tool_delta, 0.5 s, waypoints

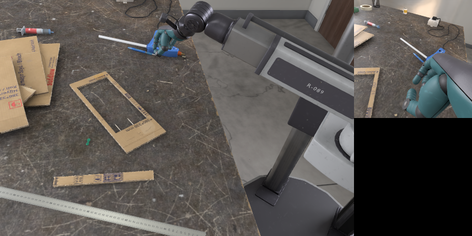R -37 570 886, -45 88 -16, -22 7 97, 0, tips 18 35 104, 19 61 104, 6 36 87, -9 31 79, -18 32 71. Camera 717, 5 70 71, 100 -7 0

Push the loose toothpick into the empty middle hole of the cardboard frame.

R434515505483444540500t500500500i500501500m500500500r500500500l500500501
